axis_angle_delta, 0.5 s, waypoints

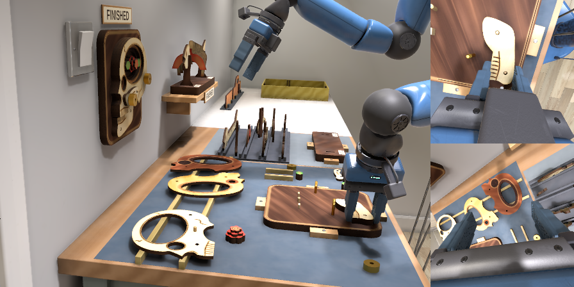R 579 -99 255, 45 17 -88, -24 -92 -30, 94. L 304 240 31, 2 -35 -94, -100 -5 0, 39. Camera 454 1082 371, 15 -95 -25, -99 -17 3

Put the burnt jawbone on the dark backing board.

right position: 0.0 0.0 0.0
left position: 0.0 0.0 0.0; rotation: 0.97 0.23 -0.01 0.1; gripper: 5.4
